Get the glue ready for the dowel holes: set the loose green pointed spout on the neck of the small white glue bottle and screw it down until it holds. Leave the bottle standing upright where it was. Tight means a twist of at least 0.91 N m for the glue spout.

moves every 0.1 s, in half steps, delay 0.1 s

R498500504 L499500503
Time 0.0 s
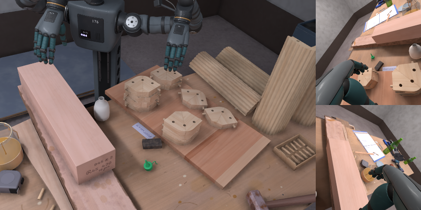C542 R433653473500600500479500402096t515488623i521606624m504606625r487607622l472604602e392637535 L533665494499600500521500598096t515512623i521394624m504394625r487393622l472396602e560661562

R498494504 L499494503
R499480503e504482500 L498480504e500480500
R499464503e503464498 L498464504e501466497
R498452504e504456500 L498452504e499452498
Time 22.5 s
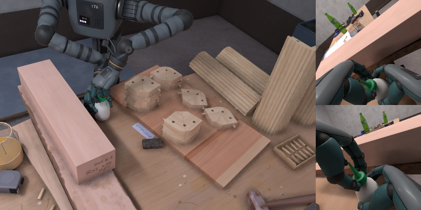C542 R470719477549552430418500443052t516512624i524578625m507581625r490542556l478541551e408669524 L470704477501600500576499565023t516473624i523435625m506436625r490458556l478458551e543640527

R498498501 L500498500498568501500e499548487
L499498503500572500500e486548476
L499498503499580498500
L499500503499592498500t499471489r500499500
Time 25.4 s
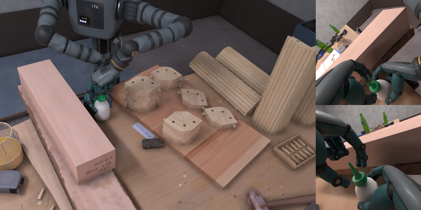C542 R470719477549551429418500443052t517512624i524577625m507581625r490542556l478541551e408669524 L470699477500600499589500545037t515479624i523427625m507427625r490460563l478461558e544647526

L498500504500426500500r500500502
L497498502500428500500r500500502
L498500501500426500500l500500501
L498498501500418500500
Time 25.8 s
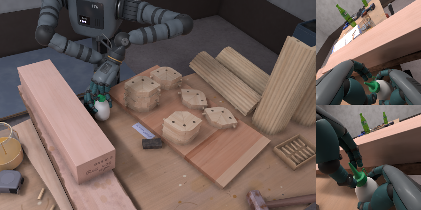C542 R470719477549551429418500443052t517512624i524577625m507581625r490542556l478541551e408669524 L470700477501600499552500585037t515479624i523427625m507427625r490460566l479461559e544644527

L498498501500410500500
L498500501500404500500
Rt500534492i497482496m500484496r500501500 L498500501500400500500
L498500501500398500500
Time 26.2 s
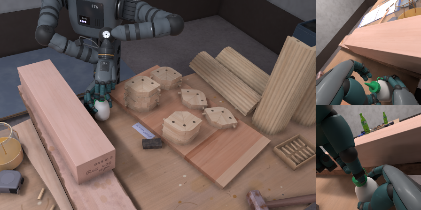C542 R470719477549551429418500443052t517512624i524577625m507581625r490542556l478541551e408669524 L470699477500600499486501599037t515479624i523427625m507427625r490460566l478461560e534641518

L499500503502398499500e412492457
L498500504502398499500e408470471
L498500504502400499500e408458482
L499506503499418498500
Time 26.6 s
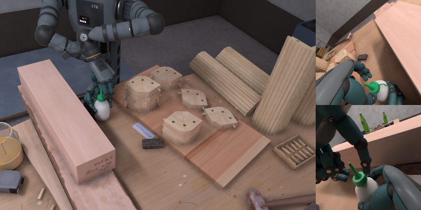C542 R470719477549551429418500443052t516512624i523577625m507581625r490543556l478541551e409669524 L469700477500600500421500562037t515479624i523427625m507427625r490460566l478461560e515637509

L499518503499444498500e455498491
L499524503500470500500e472500496
L498518501e483498499
L499512503
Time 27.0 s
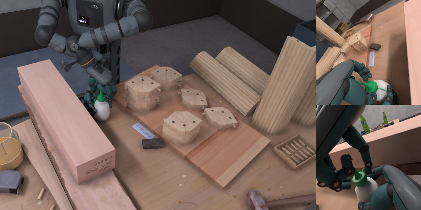C542 R469719477549551429418500443052t516512624i523578625m507581625r490543556l478541551e409669524 L470703477501600500404501529037t515479624i523427625m507427625r490460566l478461560e504634507

hold
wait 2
Lt500496500i501503500m500504500
hold
Lt500496500i500503500m500504500
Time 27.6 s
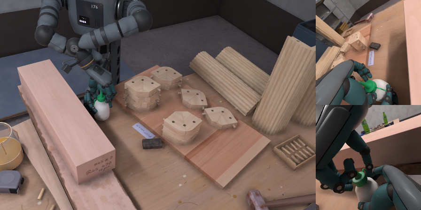C542 R469719477549551429418500443052t516512624i523578625m507581625r490543556l478541551e409669524 L470704477500600500404501530033t515477624i524428625m507429625r490460566l478461560e503634507

Lt500501500i500504500m500504500
Lm500504500
Li500503500m500504500
Li500503500m499500500
Li500503500m500499500
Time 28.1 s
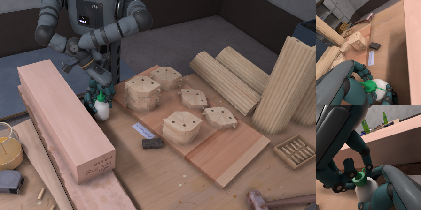C542 R469719477549551429418500443052t516512624i523578625m507581625r490543556l478541551e409669524 L470704477501600500404501530029t515478624i524434625m506434625r490460566l478461560e503634507

Li500503500
Li500504500
Lt500496500i499501500m500502500
Lt501487497i499504498m499506498r500500498l501500498
Lt501484497i499505498m499507498r500500497
Lt501483496i499508498m500507497l501500497
L499498503500516500500t501481495i499509498m500509497r500500497l501500497
L499498503500554500500t501479494i498510497m500510496r500500497
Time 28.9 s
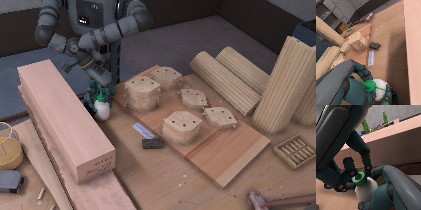C542 R469719477549551429418500443052t516512624i523578625m507581625r490543556l478541551e409669524 L469705477500600500404501530024t515475624i524436625m506435625r490460564l479461558e503634507

L499500503500586500500t501477493i498512496m499512495r500500497l500500498
L499500503500598500500m500511496r500500497l500500498e567486523
L499500503500600500500t499478494l500500498
L498500504500600500500t499474492i498513496m500511496r500499497l500499498
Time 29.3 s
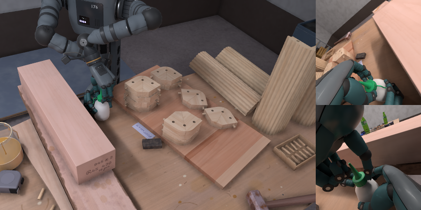C542 R469719477548551429418500443052t516512624i523578625m507581625r490543556l478541551e409669524 L470705477500600500435500576023t517475624i523436625m506437624r491460560l479461555e514632511

L498500504500600500500t499471490i498515495m499512495l500499498
L498500504500600500500t499469488i498516494m499514494
L499500503500594500500i498517494r499499499l500499499
L499498503500584500500r499499499l500499499
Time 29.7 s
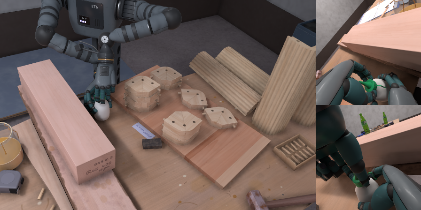C542 R470719477548551429418500443052t516512624i523578625m507581625r490543556l478541551e409669524 L469705477501600500505500600023t517474624i524436625m506436625r491459557l479460552e533636519

L499498503501578502500t498470489
L499500503501572502500
L498500501500566500500r500499499l500499499
L498498501500564500500
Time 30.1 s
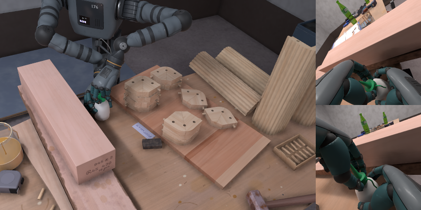C542 R470719477548551429418500443052t516512624i523577625m507580625r490543556l478541551e409669524 L469705477501600500561500579023t517474624i524436625m506436625r490458557l478459551e542640526

L500498500500564500500e503534494
L500498500500568500500e498552485
L500498500500570500500e491550480
L498498501500578500500e478548471
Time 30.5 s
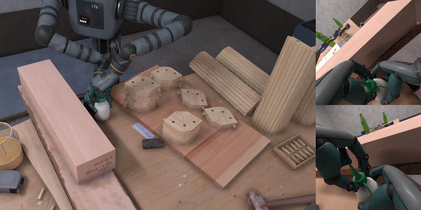C542 R470719477548551429418500443052t516512624i523578625m507580625r490543556l478541551e409669524 L469705477501600500591499541023t517474624i524436625m506436625r490457556l478458551e543647525

L499500503500590500500t497470489r500499500
L499500503500598500500
L499500503499602498500
L498500501499602498500
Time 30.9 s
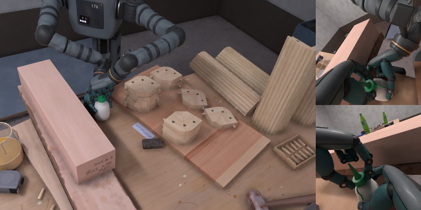C542 R470718476548551429418500443052t516512624i523578625m507580625r490543556l478541551e409669524 L470705477500600500598500478023t515474624i524436625m506436625r490457556l478458551e536654518

Re500502500 L498500501499600498500e405496449
L499500503501574497500
L499498503501536497500
hold
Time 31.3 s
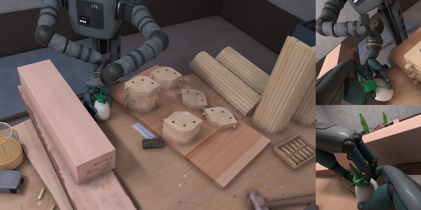C542 R469719476548551429417500444052t517512624i523578625m507580625r490543556l478541551e409669524 L469705477499600500562500421023t515474624i524436625m506436625r490457556l478458551e519655508

hold
R500502504 Lt499472490i498515495
R500508504t498534493i499482497 Lt499486496i499507498m500507497
R500514504 Lt501500500i499500500m500501500
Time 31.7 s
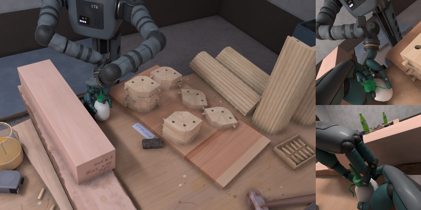C542 R469719476548551429417500444052t517512624i523578625m507581625r490543556l478541551e409669524 L469705477500600500558500419023t514474624i524437625m506435625r490457556l478458551e518655508

L498490501t500501500i499499500m500499500
R499512503 L497482499500498500500t499501500i500499500m500499500
L497476499500482500500t499501500i500499500m500498500
R499512503 L498476501500462500500t500503500i500498500m500497500
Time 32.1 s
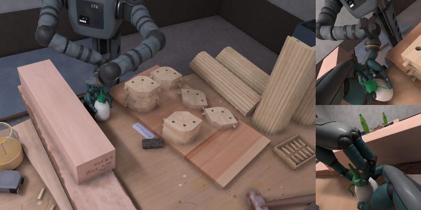C542 R469719477548551429417499444052t517512624i525578625m508581625r490543556l478541551e409669525 L469703477500600500559500419027t514476624i524433626m506433626r490457556l478458551e518654508

L500486500499434498500t500505500i500494500m500494500r500500503l500501501e556486528
L498496501499408498500t501503500r500502506l501502505
L499500503498398501500r500501504l500502504
L499498503499398503500r500502505l501502506
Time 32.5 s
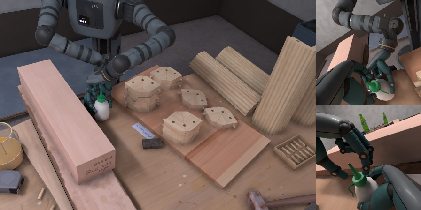C542 R469719477549550429418499443052t517512624i525578625m508580625r490543556l478541551e409670525 L469700477501600499590498455036t514480624i524428626m506428626r490457559l478459552e529652513

L498498504499406503500r500501504e557486550
L498500504501416502500r500502503l501500504
L498500504501420502500r500500502l500500502e528478532
L499500503500424500500r500500502
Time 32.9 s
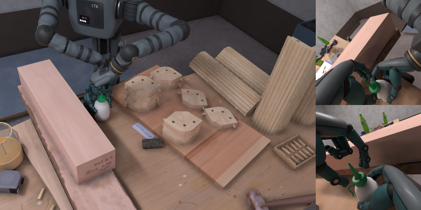C542 R469719477549551429418499443052t517512624i525578625m508580625r490543556l478541551e409669525 L469700477501600499597500525037t515480624i524427626m506427626r490459564l479461558e542649524

L499498503500428500500
L499500503500428500500
L498500501500426500500e488482491
L498498501500424500500
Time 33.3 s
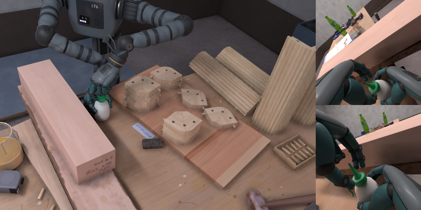C542 R469719477549550429418499443052t517512624i525578625m508580625r490543556l478541551e409670525 L469700477501600499569500573037t515480624i524427626m506427626r490460566l478461559e544646527

L498498501500418500500
L497500499500410500500
L497500499500404500500e430476448
L498500501500398500500
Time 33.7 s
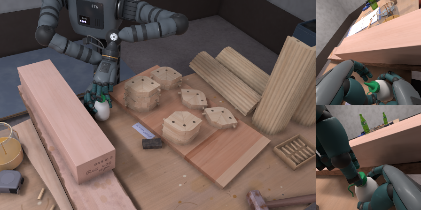C542 R469719477549550429418499443052t517512624i525578625m508580625r490543556l478541551e409670524 L469700477501600500514500599037t515480624i524427626m506427626r490460566l478461559e537642521

L499506503500410500500e421484456
L499518503500434500500
L499522503500462500500
L499522503502484499500
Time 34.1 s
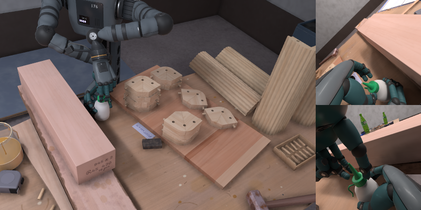C542 R469719477549550429418499443052t517512624i525577625m508580625r490543556l478541551e409670525 L469702477500600499452501588037t515480624i524427626m506427626r490460566l478461559e522639512

L499514503
hold
hold
L498500501
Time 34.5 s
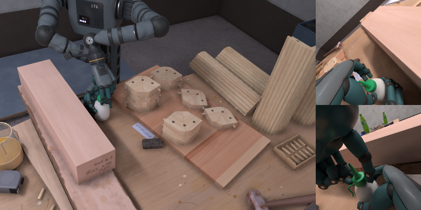C542 R469719477549550429418499443052t517512624i525578625m508580625r490543556l478541551e409670525 L469705477500600500446500584037t515480624i524427626m506427626r490460566l478461559e519640510

hold
Lt500495500i499506500m501505500
L500502500
L500502500500516500500t500495500i500506500m500506500
L501502502500544500500t500496500i500506500m500506500
L501500502500566500500t500501500i500506500m500506500
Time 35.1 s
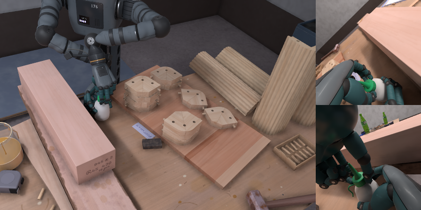C542 R469719477549550429418499443052t517512624i525577625m508580625r490543556l478541551e409670525 L469706477500600500454500589027t515476624i524434626m506433626r490460566l478461559e521641510

L499500503500576500500t499499500i500502500m500501500e564502537
L498500504500580500500t499486497i499506498m500505498r500500499l500500499
L498500504500584500500t500473492i498512496m499510495r500500497l501500497
L497500502499582503500t502467488i497517494m499515493
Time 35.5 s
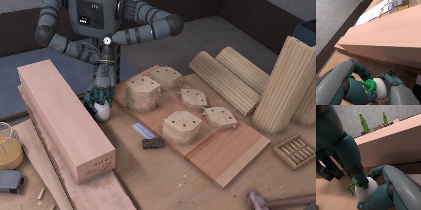C542 R469719477549550429418499443052t517512624i525578625m508580625r490543556l478541551e409670524 L469706477501600500510500599024t516475625i524435626m506435626r490460565l478461559e534642518

L498498501499580503500r500500497l501499497
L498498501498564501500t501468487i498519493m500515493r500500497l501499497e523502523
L498498501497534499500
Lr500500497l500500498
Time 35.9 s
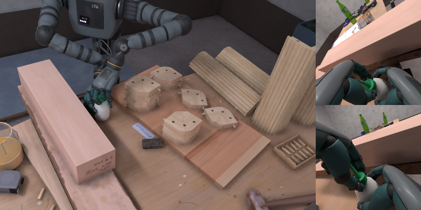C542 R469719477548550429417499444052t517512624i525578625m508580625r490543556l478541551e409670524 L469706477500600500558500582022t517473624i524435626m506436625r490460561l479460555e543645525

hold
Lr500499497l500500498
L498498501500512500500
L498498501502538499500
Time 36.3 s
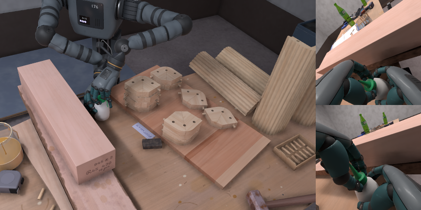C542 R469719477548550429417499444052t517512624i525578625m508580625r490543556l478541551e409670524 L469706477501600499560500580022t517473624i525436626m506436625r490459558l479460553e543644526

L498498501500558500500m500515494r499499498l500499499
L498498501500566500500
L499498498500566500500e492524486
L499498498500568500500e489538481
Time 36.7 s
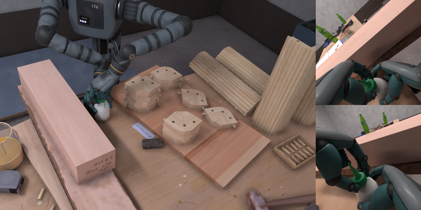C542 R469719476548550429417499444052t517512624i525578625m508580625r490543556l478541551e409670525 L469706477501600500588499548022t517473624i525436626m507436625r490458556l479459551e543646526

Rt496534492m498484496 L499498498498578501500t499468488r500499499l500499499
L497498499498582501500
L496498500498554501500t492468488m499511495
Lt488468488
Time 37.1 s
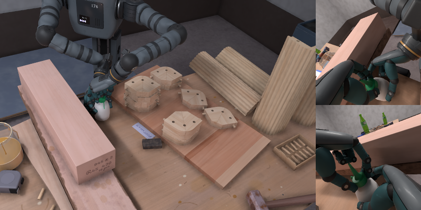C542 R469719476548550428417499444052t517511624i525577625m507580624r490543556l478541551e409669525 L469706476500600500600500497020t527473624i524435626m506440624r490457556l478458550e539652520

Lt485468487i497520493m500508496
hold
L498498501500508500500t484468487
L498498501499530498500t483468487
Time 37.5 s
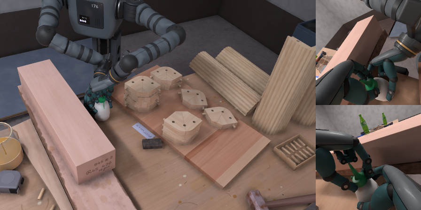C542 R469719476548550428417499444052t517511624i525577625m507580624r490543556l478541551e409669525 L469706476500600500600500493020t527473624i525435626m506440625r490457556l478458550e537653519

L497498499499548498500
L497498499500538500500t481468487
hold
hold
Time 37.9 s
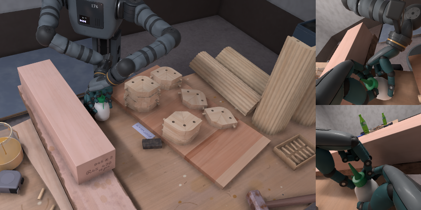C542 R469719476547551428417499444052t518512624i525577625m507580624r490543556l478541551e409670525 L469706475500600500595500470020t523472624i525433626m506441624r490457556l478458550e533654515

Rt494534492i498484497 Lt484469487i496522492m500507496
Li496506499
Li497508499
Li498510499m501509496
L497498502t492474488i498512498
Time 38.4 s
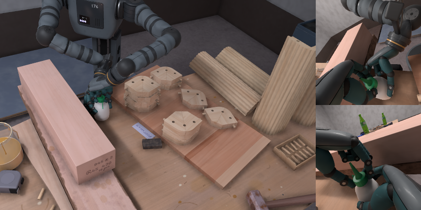C542 R469719476547551428417499445051t518512624i525576625m507580624r490543556l478541551e409670525 L469706475500600499595500470020t516469624i523429627m505439625r490457556l478458550e533654515

Lt500475489i498514498
Li497513498
Lt500474488
Rt493533492
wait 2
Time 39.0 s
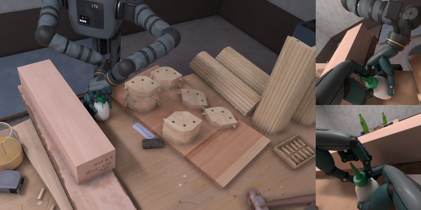C542 R469719476548551428417499444051t517512624i525576625m507580624r490543556l478541551e409669525 L469706475500600500595500470017t511466622i521429628m506438625r490457556l478458550e532654515

Lt499487495i499507499m500505498
Lt500501500i500501500m500501500
Li500499500m500499500
Lt499500500i500498500m500498500
Lt499500500i499497500m500497500
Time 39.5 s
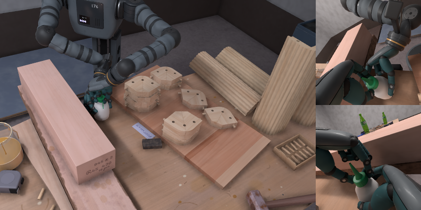C542 R469719476548551429417500444051t517512624i525576625m507580624r490543556l478541551e409669525 L469706475500600500595500469021t512470623i521428628m506438625r490457556l478458550e532654515

Lt499501499i499497499m500496500
Lt500508500i501494498m500490500r500500503l500501503
Lt502512501i502496499m500490500r500501503
Lt503511501i502500498m500493500r500502507l501502506
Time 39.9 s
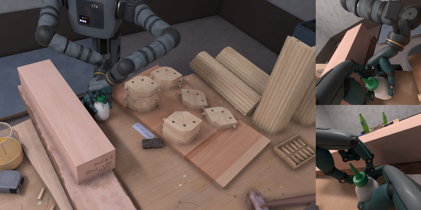C542 R469719476548551429417500444051t517512624i525576625m507580624r490543556l478541551e409669525 L469706476500600500595500469032t512474623i521423627m506431625r490458557l478459552e532654515

Lt502503501i502503499m500498500r500501504l501501503
Li502503499
Li501502500r500500502l500500502
hold
Li500501500r500500502
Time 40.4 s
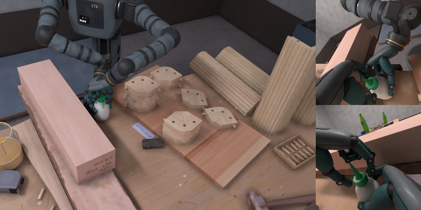C542 R469719476548551429417500444051t517512624i525576625m507580624r490543556l478541551e409669525 L469706475500600500595500469039t514480624i523426625m506427625r490459563l478460557e532654515

Lr500500502l500500502
hold
Rt493533492m500485498
L501500502r500501501
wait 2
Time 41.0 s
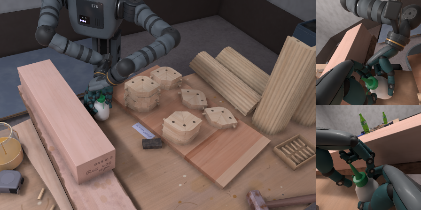C542 R470719476548551429417500444051t516513624i525577625m507581625r490543556l478541551e409669525 L469706475500600500595500469038t514480624i523427625m506427625r490460566l478460559e532654515

hold
L499500505500464500500e526492520
L498500508500428500500
L497498511500418500500
L497498511500420500500e535476535
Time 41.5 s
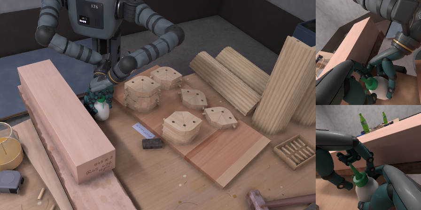C542 R470719476549551429417500444051t516513624i525577625m507581625r490543556l478541551e409670525 L469706476501600500600499495038t514480624i523427625m506427625r490460566l478460559e538653519

L498498508500424500500e527472530
L496498505500428500500
L498500504500432500500
L498500504500432500500e501498502
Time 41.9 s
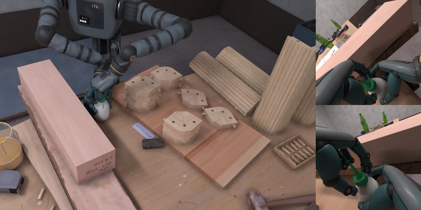C542 R470719476549551429417500444051t516513624i525577625m507581625r490543556l478541551e409669525 L469706477501600500586499550038t514480624i523427625m506427625r490460566l478460559e544648526

L498500501500430500500e499516494
L497498499498450501500
L498498501498478501500
hold
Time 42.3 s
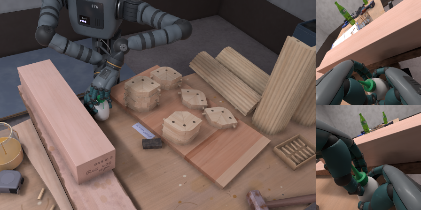C542 R470719476549551429417500444051t516513624i525577625m507581625r490543556l478541551e409669525 L469706477501600499555500584038t514480624i523427625m506427625r490460566l478460559e543649525

L498500501
Lt501499500i500501500m500501500
Lt501495500i500505500m500505500
hold
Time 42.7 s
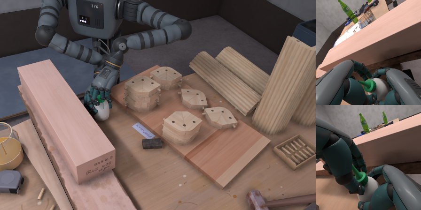C542 R470719476549551429417500444051t516513624i525577625m507581625r490543556l478541551e409669525 L469706477500600499553501585038t515480624i523427625m506427625r490460566l478460559e543649525

Lt500495500i500505500m500505500
Rt495532492i497483496m500484496 Lt500501500i500505500m500505500
Li500505500m500505500
Li500506500m500502500
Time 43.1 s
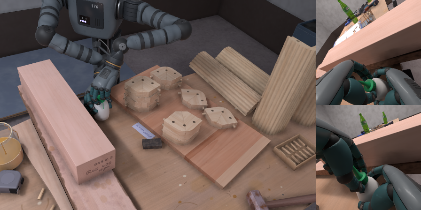C542 R470719476549551429417500444051t516513624i525577625m508581625r490543556l478541551e409669525 L469706477500600499553500585028t515476625i523433626m506433625r490460566l478460559e543649525

Lt500491499i500504499m500503499
Lt501478494i499509496m500508496r500500497l501500498
Lt502471491i498512495m500512495
Lt502477493i498511497m500510496r500500497l501499497
Lt502477493i498512497m499512496r500500497
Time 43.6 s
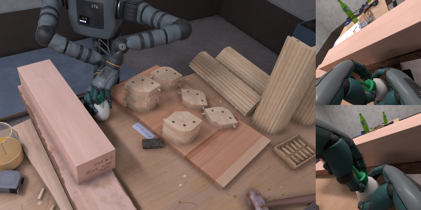C542 R470719476549551429418500443051t516513624i525576625m508580624r490543556l478541551e409669525 L469706477500600499553500585024t515474624i524436625m506435625r490460564l479460558e543649525

Lt502476492m499512495r500500497l501500498
Li498513496r500500497l500500498
Lt503475492m500512495r500500497l500500498
Lt503474492l500500498
